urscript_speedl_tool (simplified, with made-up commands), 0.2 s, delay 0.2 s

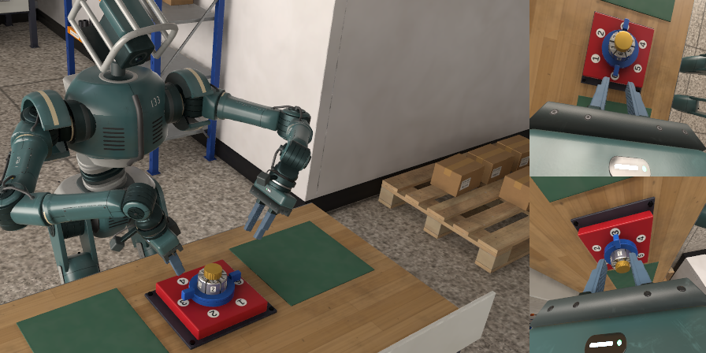R -119 908 1201, 33 91 25, -61 0 80, 40. L 61 889 1335, -39 87 -30, -60 0 80, 30. Base. Camera 1071, 5 48 87, 100 -10 0

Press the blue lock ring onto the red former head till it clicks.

halt
